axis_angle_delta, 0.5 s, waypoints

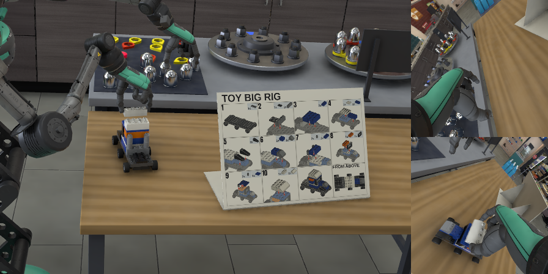R 433 94 147, 0 -1 -100, 98 18 0, 38, tips 15 11 124, 15 83 125, 6 45 63, -10 43 56, -22 42 51. L 580 307 197, -1 0 -100, -98 -19 1, 49, tips 15 -3 124, 15 -90 125, 6 -44 74, -10 -40 66, -21 -39 59. Base. Camera 350 -1650 969, 15 88 -46, 99 -12 8

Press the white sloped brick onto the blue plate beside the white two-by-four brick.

right position: -0.1 0.0 -1.8; rotation: 0.05 0.76 0.65 0.1; gripper: 2.3; thumb: 0.1 2.4 -0.3; index: 0.2 -2.5 -0.3; middle: 0.0 0.0 0.0; ring: 0.0 0.0 0.0; little: 0.0 0.0 0.0
left position: 0.0 -0.1 0.0; rotation: -0.97 -0.25 -0.05 0.4; gripper: 4.9; thumb: 0.0 0.0 0.0; index: 0.0 -0.1 0.0; middle: 0.0 0.0 0.0; ring: 0.0 0.0 0.0; little: 0.0 0.0 -0.1
base: 0.0 0.0 0.0
